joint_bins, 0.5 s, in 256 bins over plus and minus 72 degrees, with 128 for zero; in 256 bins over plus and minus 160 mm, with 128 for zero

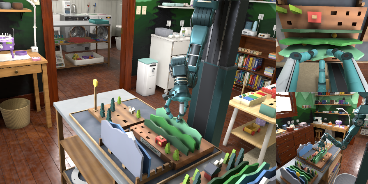R joints -28 16 113 21 -95 154, 425 223 134, 0 -1 -100, -48 -88 1, 30, tips 0 -23 153, 20 12 153, -20 12 153. Torso joints 691. Base. Camera 1149 875 645, -56 -74 -39, -81 58 6

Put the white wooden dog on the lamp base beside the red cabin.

129 131 132 129 121 128 50 128 129 128 128 128 128 128 128 128 128 128 128 128
